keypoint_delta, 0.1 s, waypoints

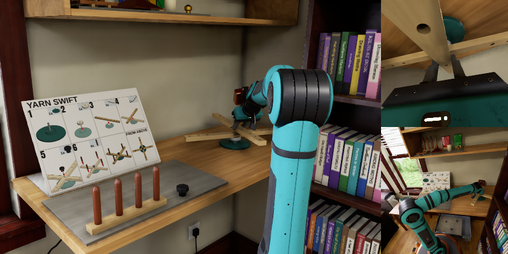R 212 389 1376, -22 74 64, -95 0 -32, 31. Camera 481, 0 28 96, 100 -2 0

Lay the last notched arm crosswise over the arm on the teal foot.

R499506499469500491529500511
